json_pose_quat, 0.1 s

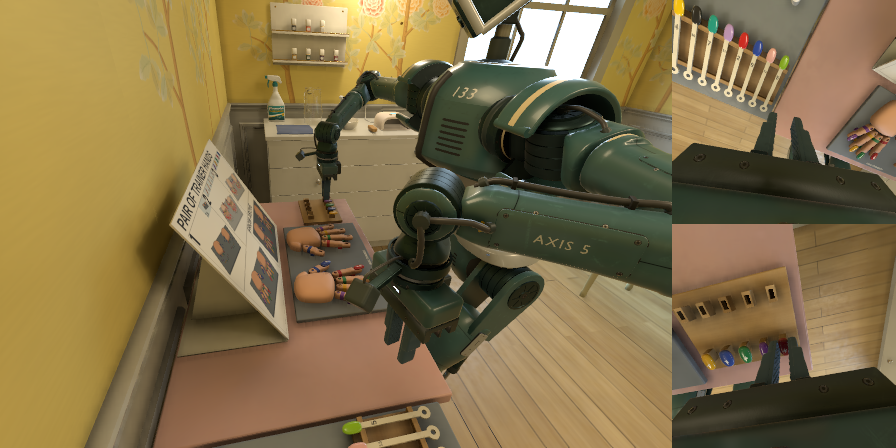R 295 -334 37, 0 -1 -100, 1 -100 1, 13. L 335 365 144, 0 -1 -100, 22 -97 1, 21. Base. Camera 495 621 488, -21 -84 -50, -97 22 4
{"right": {"position": [0.295, -0.334, 0.037], "rotation": [0.006, 1.000, 0.004, -0.002], "gripper": 0.013}, "left": {"position": [0.335, 0.365, 0.144], "rotation": [0.003, 0.994, 0.112, 0.000], "gripper": 0.021}, "base": [0.000, 0.000, 0.000]}

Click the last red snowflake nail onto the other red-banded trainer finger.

{"right": {"position": [0.295, -0.334, 0.042], "gripper": 0.000}}
